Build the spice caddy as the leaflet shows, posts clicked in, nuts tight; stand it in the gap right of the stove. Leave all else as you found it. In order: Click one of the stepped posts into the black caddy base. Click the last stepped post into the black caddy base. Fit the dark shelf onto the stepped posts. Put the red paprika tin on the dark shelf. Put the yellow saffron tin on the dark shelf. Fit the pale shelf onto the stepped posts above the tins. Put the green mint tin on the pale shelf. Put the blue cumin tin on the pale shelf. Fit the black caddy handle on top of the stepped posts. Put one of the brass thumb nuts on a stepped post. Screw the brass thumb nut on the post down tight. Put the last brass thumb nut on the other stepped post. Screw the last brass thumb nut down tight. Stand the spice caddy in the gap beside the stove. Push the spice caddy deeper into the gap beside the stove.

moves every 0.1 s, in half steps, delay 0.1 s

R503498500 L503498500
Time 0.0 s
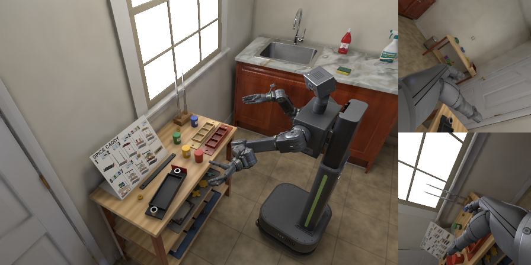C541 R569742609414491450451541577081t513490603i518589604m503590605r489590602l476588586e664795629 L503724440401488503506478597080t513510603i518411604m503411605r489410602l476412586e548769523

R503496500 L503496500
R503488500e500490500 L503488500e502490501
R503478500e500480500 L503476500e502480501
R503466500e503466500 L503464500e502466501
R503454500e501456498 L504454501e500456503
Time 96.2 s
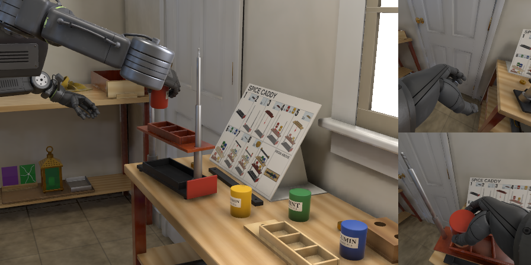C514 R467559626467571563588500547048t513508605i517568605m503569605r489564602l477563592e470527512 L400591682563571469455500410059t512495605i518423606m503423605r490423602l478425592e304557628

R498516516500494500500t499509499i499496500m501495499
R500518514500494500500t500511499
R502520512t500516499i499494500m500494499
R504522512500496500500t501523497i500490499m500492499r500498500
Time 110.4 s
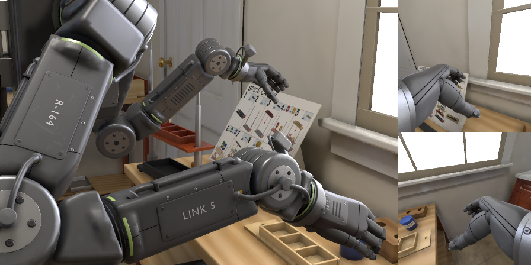C514 R549577419520571568596500472072t513497605i518581606m503582605r489582602l476583589e452551359 L549548558570571495463530412072t512503605i518418606m503419605r490418602l477419589e447571538

L564458492534486482500e552486482
L522484496528490486500
L484508500520494490500
L444536508508498494500
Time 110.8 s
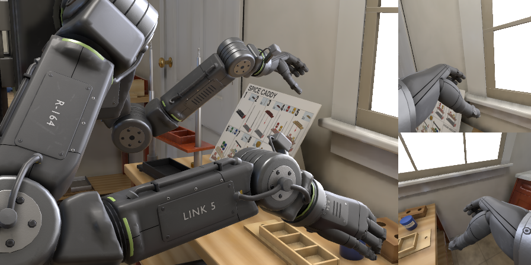C514 R549577419519571568596500472072t513497605i518581606m503582605r489582602l476583589e452551359 L559541557576564512473548417072t512503605i518418606m503419605r490418602l477419589e457568537

L418556512500500498500
L400572514490500502500
L394582511482498504500
L392590509476498506500e376520491
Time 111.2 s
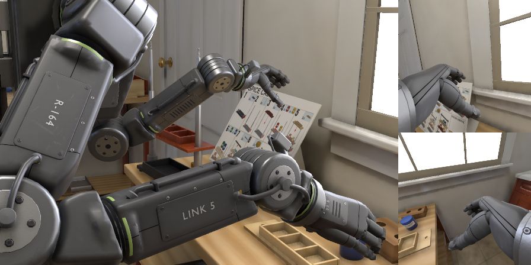C514 R549577419519571568596500472072t513497605i518581606m503582605r489582602l476583589e452551359 L546551559576564512474548416072t512503605i518418606m503419605r490418602l477419589e443573537

L396596508472496506500e376512489
L400602506470496508500
L406606504466498510500
L414612504464498510500
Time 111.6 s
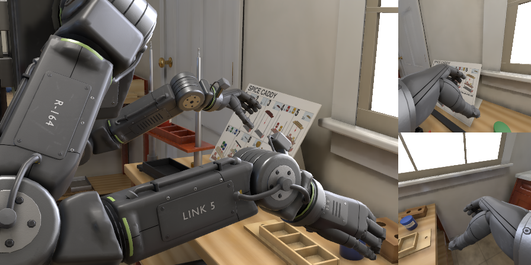C514 R549577419519571568596500472072t513497605i518581606m503582605r489582602l476583589e452551359 L529567559574567503474533409072t512503605i518418606m503419605r490418602l477419589e423576535

L424618500464498510500
L440620498466498510500e432490482
L458616494468498508500e452492486
L478600492474498506500e476496490
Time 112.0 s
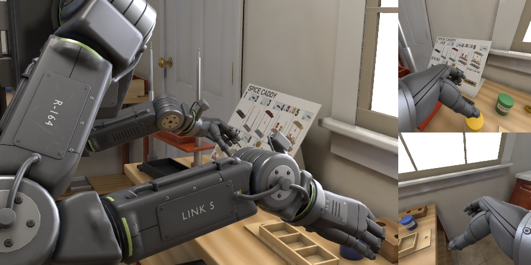C514 R549577419519571568596500472072t513497605i518581606m503582605r489582602l476583589e452551359 L517586559570570490473513404072t512503605i518418606m503419605r490418602l477419589e407575531

L492584492480498506500
L504566492488500504500
L510552492492500502500
L508534494
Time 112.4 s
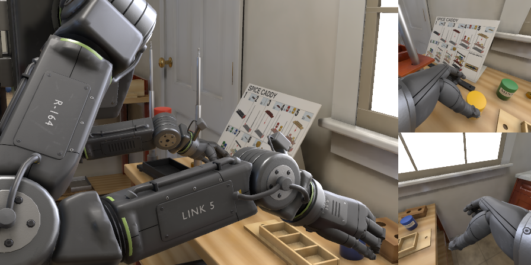C514 R549577419519571568596500472072t513497605i518581606m503582605r489582602l476583589e452551359 L516600557569571482474501404072t512503605i518418606m503419605r490418602l477419589e405574529

hold
hold
hold
hold
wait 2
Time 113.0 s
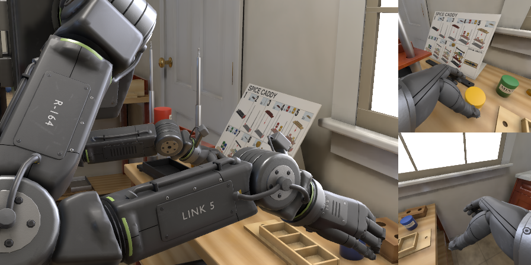C514 R549577419519571568596500472072t513497605i518581606m503582605r489582602l476583589e452551359 L517603557569570481474500403072t512503605i518418606m503419605r490418602l477419589e406575528

L500498502
hold
L500500504
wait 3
L510522498
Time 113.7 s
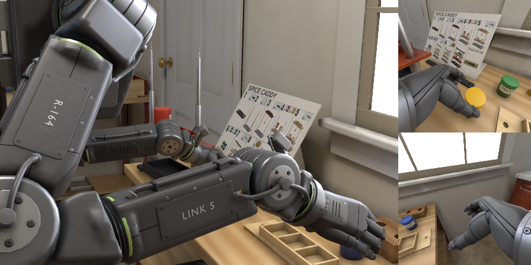C514 R549577419519571568596500472072t513497605i518581606m503582605r489582602l476583589e452551359 L517603557569570482474500403072t512503605i518418606m503419605r490418602l477419589e406575528

L520544496500500502500
L528556492
L528556492
L524546492
